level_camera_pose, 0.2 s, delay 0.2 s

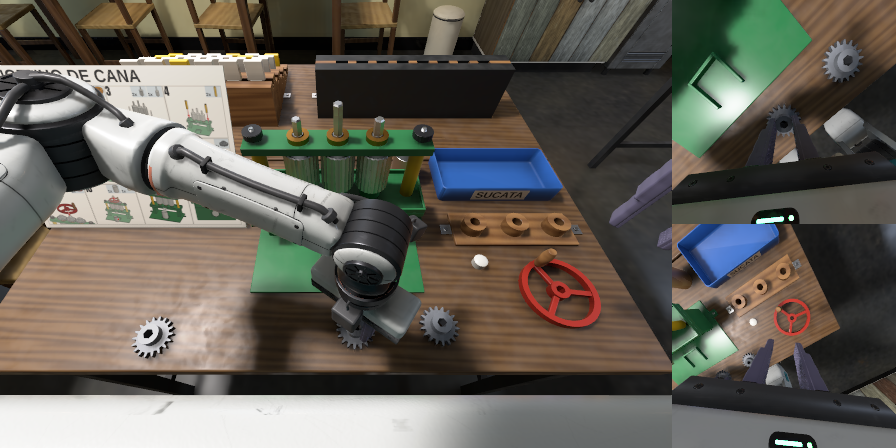R 364 278 192, 1 100 0, 77 -1 -64, 38. L 33 481 134, 0 100 -1, 81 0 -59, 29. Base. Head 0 55. Camera 509, 0 82 57, 100 0 0
R591570298501600500577499436038 L508620283500600499581500441029 B500500500 E500500

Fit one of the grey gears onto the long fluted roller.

R591569298 L508600288500600499585500448000
